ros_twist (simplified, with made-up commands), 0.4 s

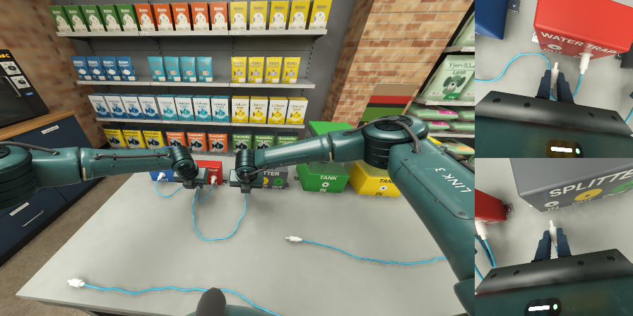R 550 -102 50, 41 -9 -91, -22 -98 0, 13. L 594 84 51, 42 -9 -91, -22 -98 -1, 13. Base. Camera 117 -12 497, 82 -11 -56, -13 -99 0

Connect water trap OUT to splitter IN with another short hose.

right_twist: {linear: {x: 0.005, y: -0.001, z: -0.001}, angular: {x: 0.00, y: 0.00, z: 0.00}}
right_gripper: {position: 0.000}
left_twist: {linear: {x: 0.003, y: -0.002, z: -0.002}, angular: {x: 0.00, y: 0.00, z: 0.00}}
left_gripper: {position: 0.000}
cmd_vel: {linear: {x: 0.000, y: 0.000}, angular: {z: 0.000}}
